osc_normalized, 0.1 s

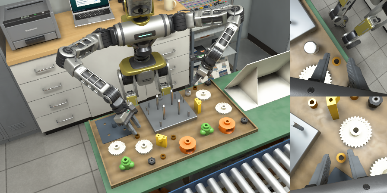R 548 -182 65, 29 37 -88, 78 -62 0, 35. L 318 207 74, -29 -37 -88, -77 63 0, 35. Base. Camera 1457 -288 1065, -74 14 -66, 26 96 -9

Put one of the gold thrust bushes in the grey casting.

[0.000, 0.000, 0.000, 0.000, 0.000, 0.000, 0.36, -0.002, 0.003, -0.007, 0.000, 0.000, 0.000, 0.35, 0.000, 0.000, 0.000]
